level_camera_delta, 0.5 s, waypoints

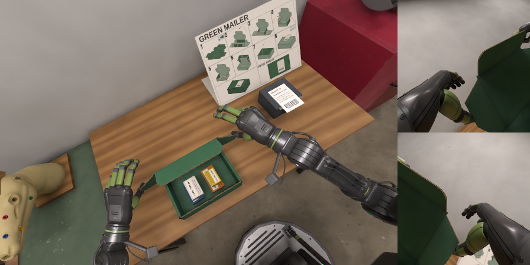R -2 529 297, -65 58 49, -47 -81 35, 78, tips 14 0 125, 24 93 126, 7 93 125, -10 40 66, -21 39 59. L -274 540 153, 7 52 85, -4 85 -52, 78, tips 15 0 125, 21 -93 125, 4 -93 125, -13 -93 122, -27 -95 107. Base. Camera 729, -15 88 46, 99 17 0

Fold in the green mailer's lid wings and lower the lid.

R492505467500497500499t504501500i500500500m501500500r500500500l500500500 L525500485491491500499t506498500i500500500m500499500r500499500l500499500 B500500500
